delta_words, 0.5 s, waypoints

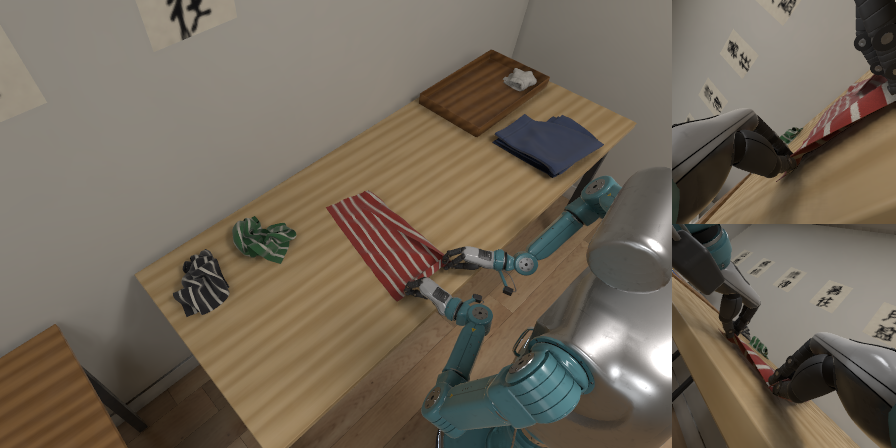R 323 1198 801, -71 68 18, -67 -73 16, 0, tips 12 40 124, 25 44 124, 5 52 127. L 199 1198 711, -57 71 41, 58 70 -41, 0, tips 15 -41 125, 17 -53 126, 5 -45 123. Base. Camera 1223, -1 78 63, 100 2 0

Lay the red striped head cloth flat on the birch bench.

R right 10 down 2 near 15 tipaway 1 cw 5 tipleft 3t505520492i495491496m500490495 L right 2 down 4 near 3 tipaway 2 cw 3 tipleft 3t503479491i503517493m500502499 B500500500
